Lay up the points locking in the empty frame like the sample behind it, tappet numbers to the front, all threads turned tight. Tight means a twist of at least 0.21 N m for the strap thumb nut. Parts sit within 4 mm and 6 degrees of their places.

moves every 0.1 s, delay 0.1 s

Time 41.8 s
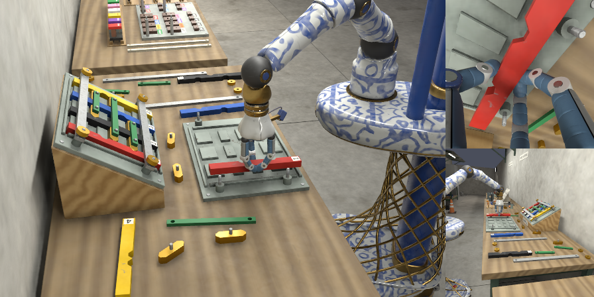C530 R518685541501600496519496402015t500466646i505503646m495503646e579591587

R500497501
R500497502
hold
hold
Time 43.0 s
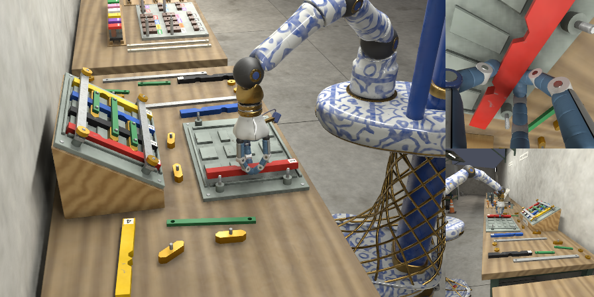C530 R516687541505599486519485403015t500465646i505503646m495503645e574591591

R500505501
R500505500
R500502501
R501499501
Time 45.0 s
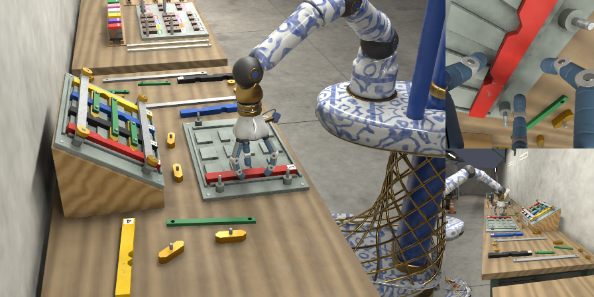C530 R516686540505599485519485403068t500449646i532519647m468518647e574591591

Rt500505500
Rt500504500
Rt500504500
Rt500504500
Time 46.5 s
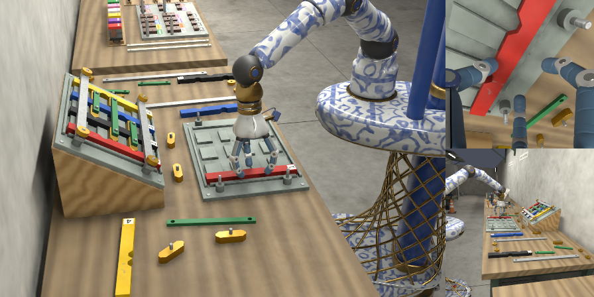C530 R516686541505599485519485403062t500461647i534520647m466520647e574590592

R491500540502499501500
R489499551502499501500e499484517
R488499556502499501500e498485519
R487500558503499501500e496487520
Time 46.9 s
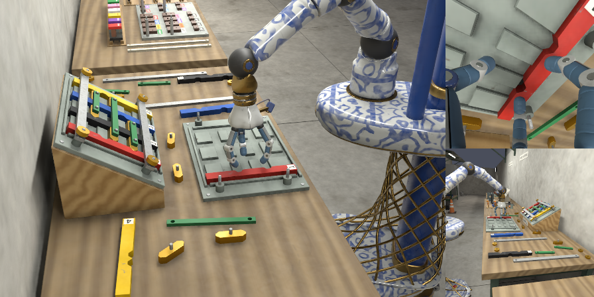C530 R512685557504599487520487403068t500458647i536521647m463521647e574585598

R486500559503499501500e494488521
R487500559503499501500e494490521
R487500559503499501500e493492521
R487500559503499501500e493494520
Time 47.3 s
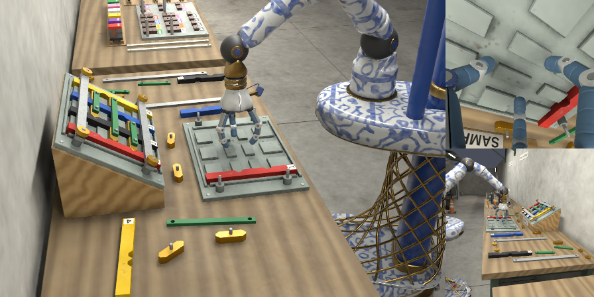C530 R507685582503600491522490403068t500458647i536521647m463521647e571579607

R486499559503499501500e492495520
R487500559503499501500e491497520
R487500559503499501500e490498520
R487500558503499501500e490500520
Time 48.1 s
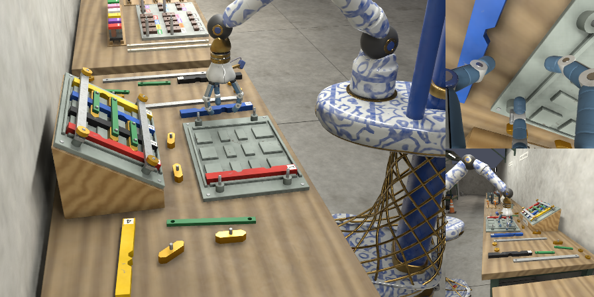C530 R496686635501600499525498403068t500458647i536521647m463521647e562578627

R497500517
hold
hold
hold
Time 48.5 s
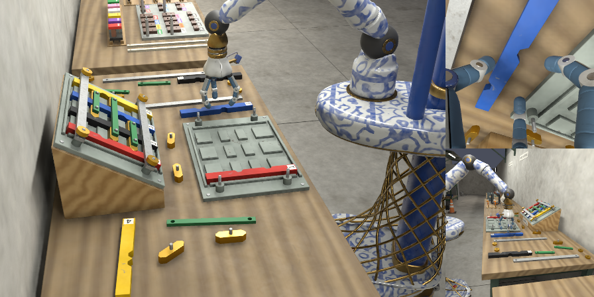C530 R494686642501600500526500403068t500458647i536521647m463521647e561578629

R500499500
R500500500
R499504500
R499508500500500501500
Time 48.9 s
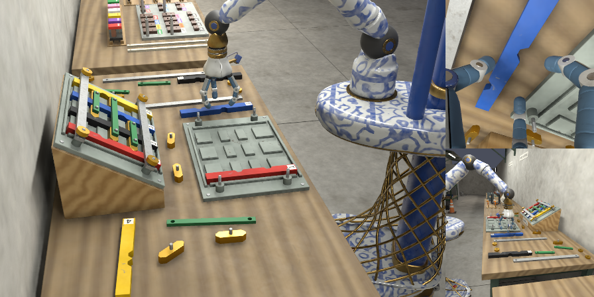C530 R494686642501600500526500403068t500458647i536521647m463521647e561578629

R500509500
R500509500
R500511500
R500513500
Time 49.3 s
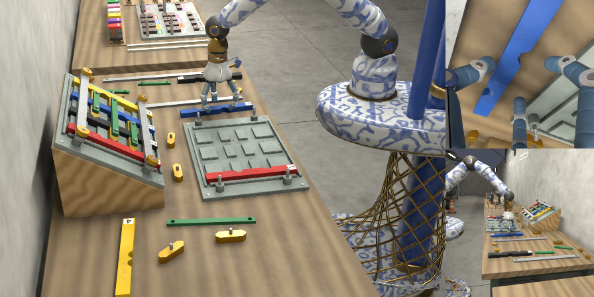C530 R494691642500600500526500403068t500458647i536521647m463521647e559580629

R501512500
R500509500
R500505501
hold
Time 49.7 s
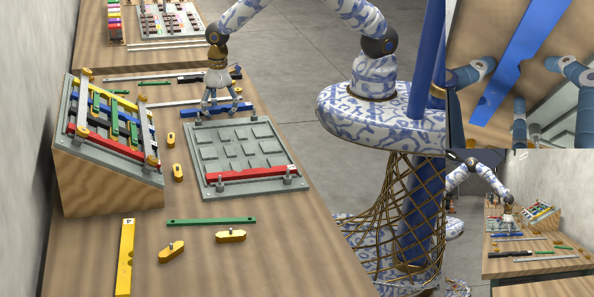C530 R494695642500600500526500403068t500458647i536521647m463521647e557582629

hold
Rt500503500i497498500m503499500
Rt500506500i495497500m505497500
hold
Rt500506500i495497500m505497500
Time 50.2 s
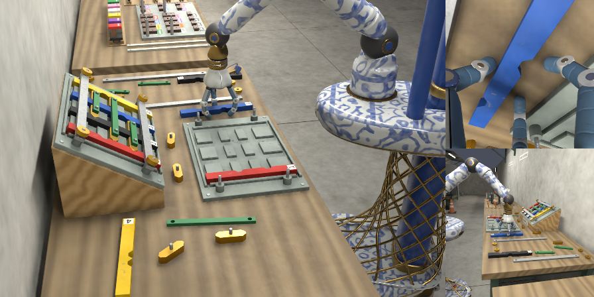C530 R494695642500600500526500403061t500462647i533520647m466519647e557582629

Rt500501500i495497500m505497500
Ri495497500m505497500
Ri495497500m505497500
Ri495497500m505497500
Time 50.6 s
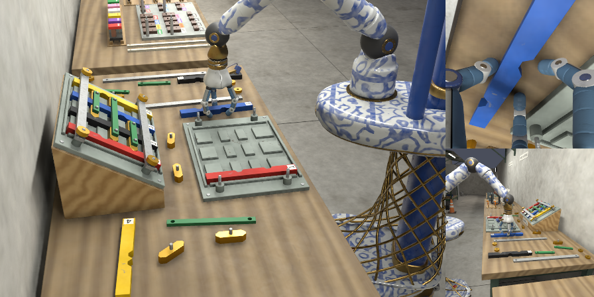C530 R494695642500600500526500403052t500462647i528516647m472516647e557582629

Ri495497500m505497500
Ri495497500m505497500
Ri495497500m505497500
Ri495497500m505497500
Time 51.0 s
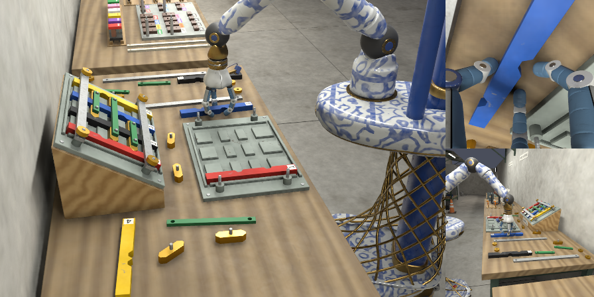C530 R494695642500600500526500403044t500462647i523513647m477513647e557582629

Ri495497500m505497500
Ri495497500m505497500
Ri495497500m505497500
Ri495497499m505497499
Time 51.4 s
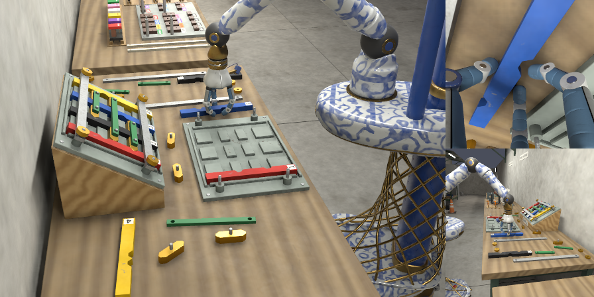C530 R494695642500600500526500403035t500462647i517510647m483510647e557582629

Ri495497499m505497499
Ri495497500m505497500
Rm504498500
Ri496497500m504498500
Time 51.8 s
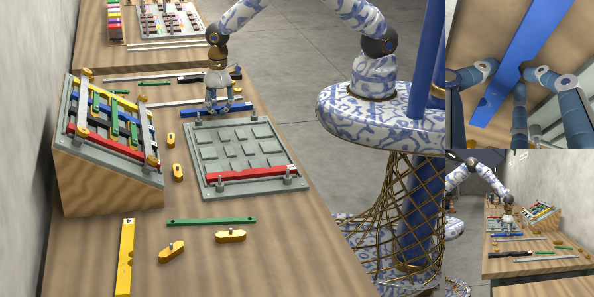C530 R494695642500600500526500403026t500462647i510506647m489506647e557582629

Ri495497500m505497500
Ri495497500
Rt500502499i497498499
Rt500513496i488493491m512493491
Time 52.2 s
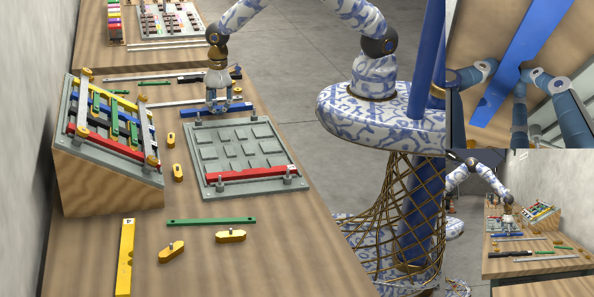C530 R494695642500600500526500403020t500462647i507504648m493504648e557582629

Rt500523492i477487481m523487481
Rt500530488i470483472m530483472
hold
Rt500528489
Rm528484474
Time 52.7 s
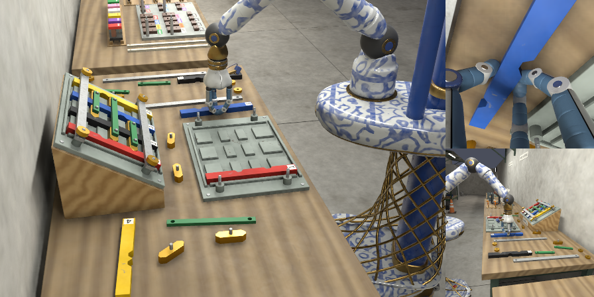C530 R494695642500600500526500403015t500465646i505503646m495503646e557582629

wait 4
R500498501
hold
hold
hold
R500497500
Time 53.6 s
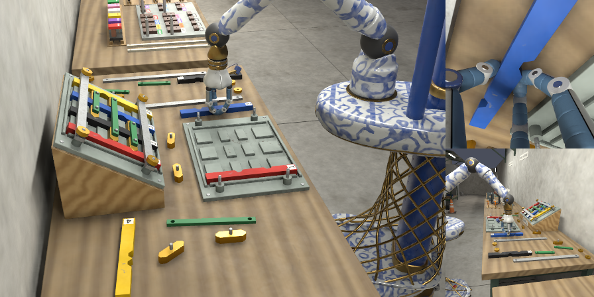C530 R494695642500600500526500403015t500466646i505503646m495503646e557582629

R500495500
R500490500
R501483499
R502476496e511491495
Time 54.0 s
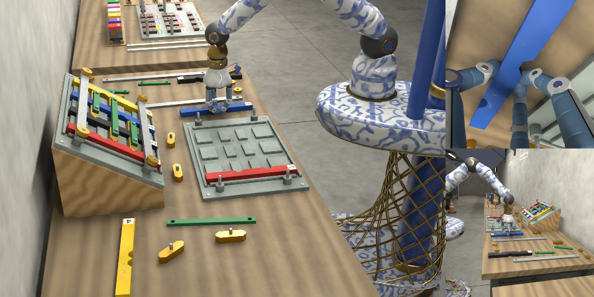C530 R494693642500600500526500403015t500465646i505503646m495503646e558580629

R503472492
R505467482
R507465474500501499500
R509468466
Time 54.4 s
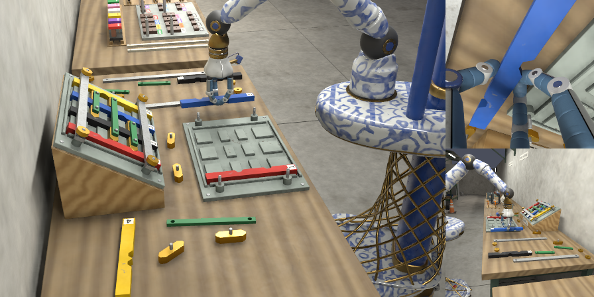C530 R495681637500600499525499403015t500465646i505503646m495503646e566575626

R510472462500501500500
R511479461500502500500
R511487460e512497484
R510498460500501499500e508501482
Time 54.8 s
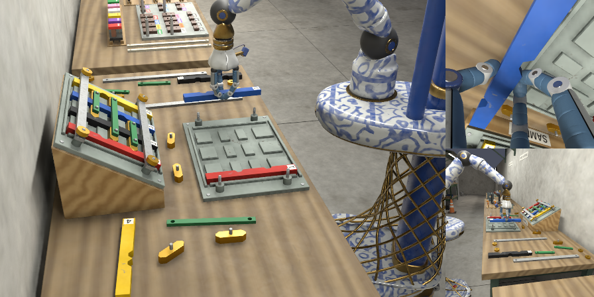C530 R499672622500600499523499403015t500465646i505503646m495503646e571571623

R511507460499502499500e504504482
R511513460e503506483
R511516460500501500500
R511516461500502500500
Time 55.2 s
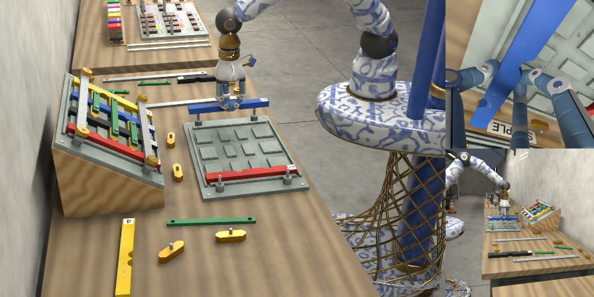C530 R504676603501600498521498402015t500465646i505503646m495503646e574574613

R510514464
R508511470
R506507478500501500500
R504503488
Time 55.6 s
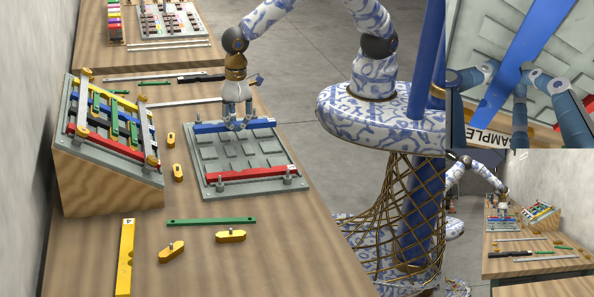C530 R507683588501600498519498402015t500465646i505503646m495503646e574578607

R502500494
hold
hold
R501496501
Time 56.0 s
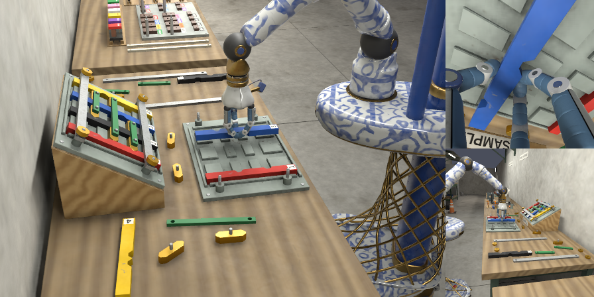C530 R508685585501600498518497402015t500465646i505503646m495503646e574578606

hold
hold
hold
hold
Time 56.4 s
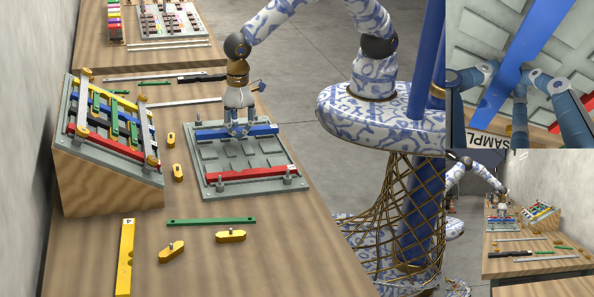C530 R508684585501600497518497402015t500465646i505503646m495503646e574578606

R501498500
hold
hold
hold
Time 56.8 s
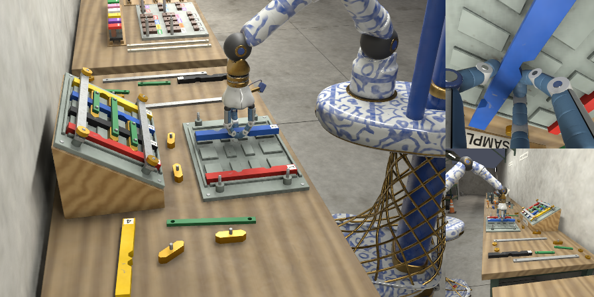C530 R508685585501600497518497402015t500465646i505503646m495503646e574578606

R500498502497500499500
R500500503494500499500
R499501504493499499500
R499501502494499499500
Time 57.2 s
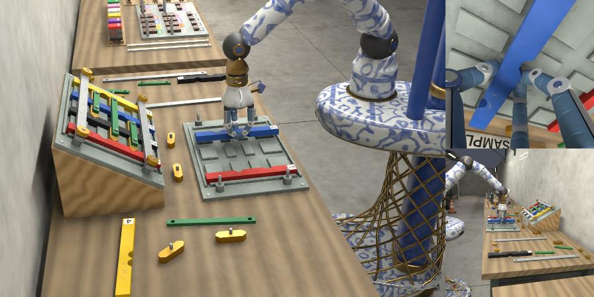C530 R508686586502600491518491402015t500465646i505503646m495503646e573578608

R500501502496500499500
R501502502497500499500
R501503501
R500504501
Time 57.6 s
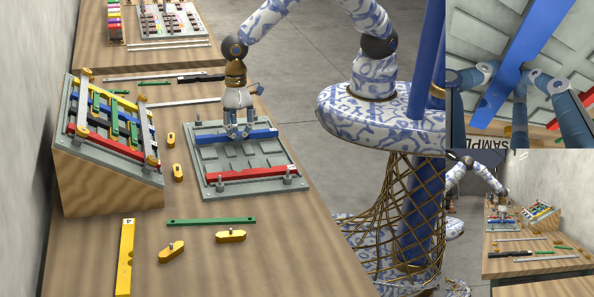C530 R508688586504599485519485403015t500465646i505503646m495503646e570578611

R500504500
R500503500
hold
hold
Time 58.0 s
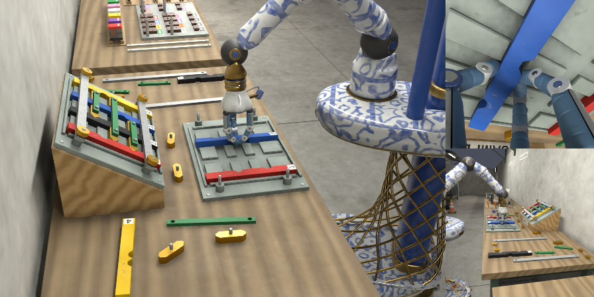C530 R508691586504599485519485403015t500465646i505503646m495503646e569579611

hold
R500499500t500514496i484491489m516491489
R501498499t500500499i499500500m501500500
R501497500500500500500t500499500i501500500m499500500
Rt500499500i501500499m499500499
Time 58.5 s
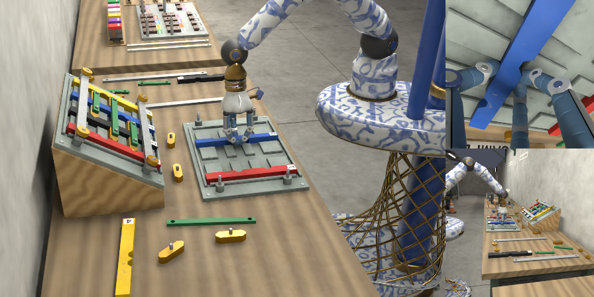C530 R508691586504599485519485403019t500463646i506505647m494505647e569579611

R500498501t500499500i501500499m499500499
R500498500t500498500i502500499m499500499
R500497501t500491500i512505499m488506499
R500496501t500486500i525513499m475513499
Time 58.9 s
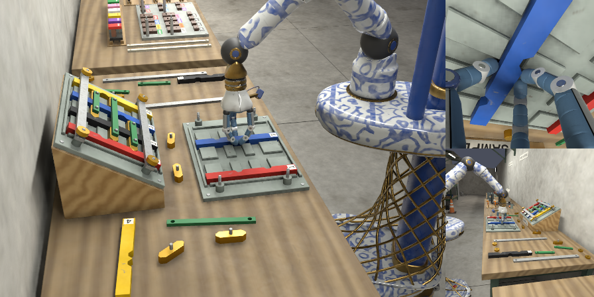C530 R508690586504599485519485403023t500461646i508506646m492506646e569578611

R500495500t500489500i524513500m476513500
R501494500t500496500i516509501m485509501
R501493500t500502500i506504501
R500493500t500504501m498501501
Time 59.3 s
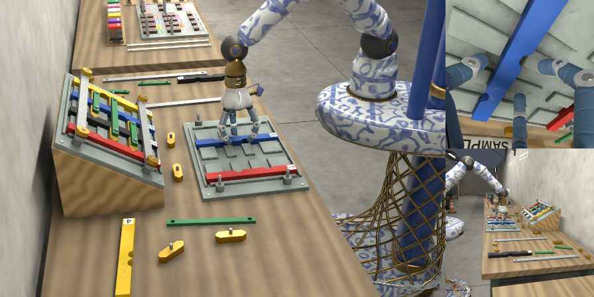C530 R508688586504599485519485403067t500450646i532518646m468519646e570577612

R500494500t500504500
R500496500t500504500
Rt500504500
Rt500505500
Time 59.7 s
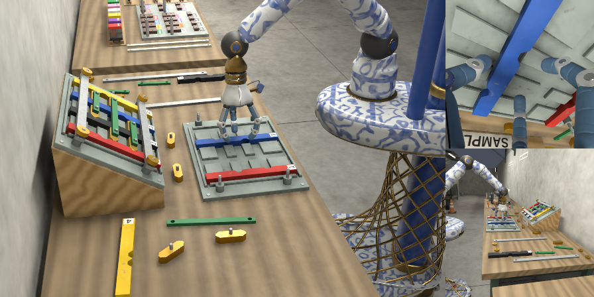C530 R508685586504599485519485403065t500455646i533519647m467519647e571577612

Rt500505500
Rt500504500
R500499501m501499500
R499496505i497498500m503498500e503498499
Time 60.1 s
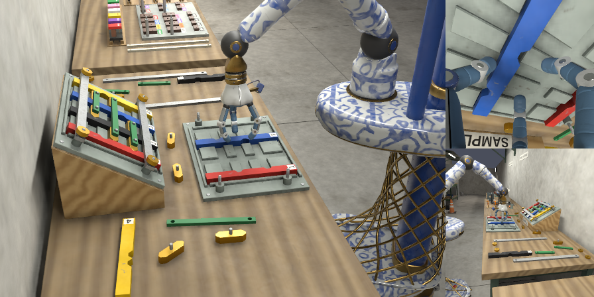C530 R508685586504599485519485403061t500460647i533519647m467519647e571577612

R498494512t500505499i492495498m508496498
R495492527501500501500t500502500i498499500m502499500
R492491543i502501500m498501500
R490493554502500501500
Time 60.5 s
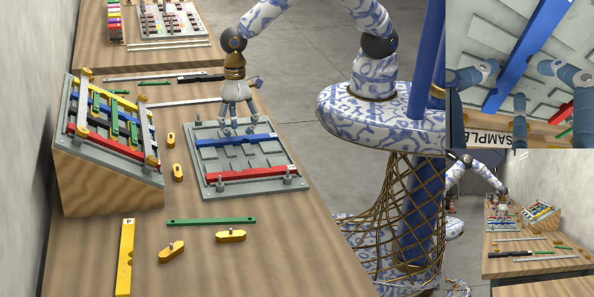C530 R507683594503599486519485403053t500463646i529517646m471517646e571574617

R489497560
R488499563502500500500e491499519
R488500564503500500500
R489500562503500501500
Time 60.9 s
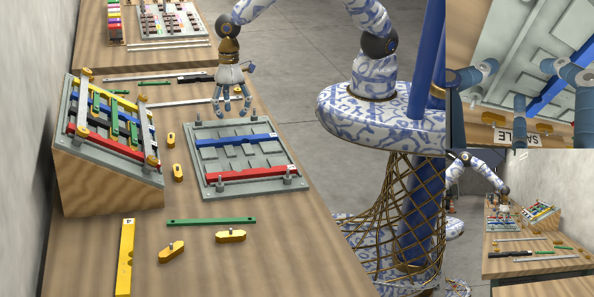C530 R503681617502599488519487403057t500463647i532518646m468518646e569573624

R489500563503500501500
R488500563503500501500
R488500562503501501500
R489500563e486510521
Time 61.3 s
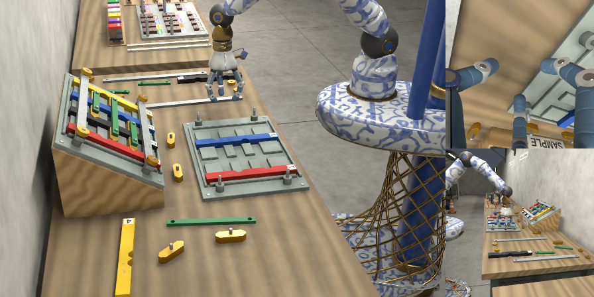C530 R498681645502600491519491402058t500463647i532518646m468518646e563574634

R489500563503500501500
R488501563503500501500
R488500563503500501500
R489500563503500501500
